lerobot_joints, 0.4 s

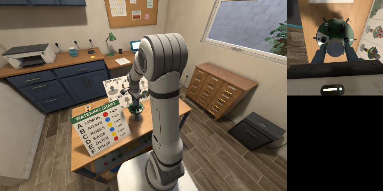R joints 1 15 119 0 46 -107, 497 -6 200, 1 0 -100, 96 28 1, 48. Torso joints 506. Base. Camera 1 120 743, 68 -27 -68, -36 -93 0
{"j1.pos": 1.0, "j2.pos": 15.1, "j3.pos": 118.6, "j4.pos": 0.3, "j5.pos": 45.8, "j6.pos": -107.3, "grip.pos": 43, "t1.pos": 505.6, "forward.pos": 0.0, "left.pos": 0.0, "turn_left.pos": 0.0}

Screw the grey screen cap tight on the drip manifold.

{"j1.pos": 0.8, "j2.pos": 15.1, "j3.pos": 118.6, "j4.pos": 0.0, "j5.pos": 45.7, "j6.pos": -82.0, "grip.pos": 30, "t1.pos": 505.6, "forward.pos": 0.1, "left.pos": 0.0, "turn_left.pos": 0.0}
